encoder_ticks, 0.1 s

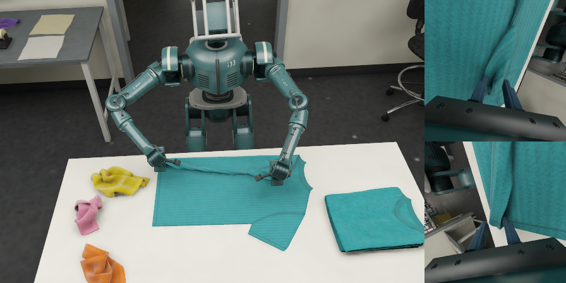R joints 79 49 -103 89 -71 100 -50, 348 -278 841, -65 0 -76, 76 -1 -65, 33. L joints 86 23 -115 53 121 -100 -64, 468 225 844, -61 0 -79, -79 0 61, 33. Torso joints 379. Base. Camera 1665 -32 2281, -70 0 -71, 3 100 -4
2951,2609,875,3066,1242,3183,1478,33,3026,2314,736,2652,3420,907,1317,33,379,0,0,2048

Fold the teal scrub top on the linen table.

2955,2603,879,3054,1238,3182,1473,33,3030,2313,738,2651,3413,916,1317,33,379,0,0,2048
